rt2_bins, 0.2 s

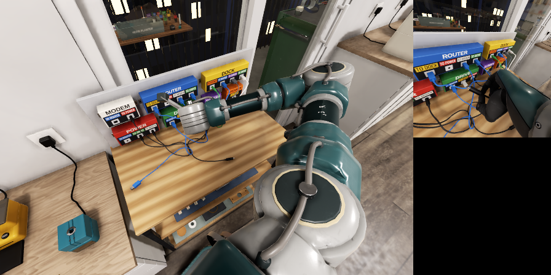R 473 -336 203, 43 7 -90, 33 -94 9, 0, tips 18 38 106, 19 53 107, 7 45 62, -10 43 56, -22 42 50. Base. Head -46 52. Camera 105 -60 672, 43 -44 -79, -72 -70 0

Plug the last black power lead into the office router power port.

0 137 129 127 131 130 99 253 128 128 128 128 128 128 128 128 128 128 128 128 128 128 128 128 128 128 128 128
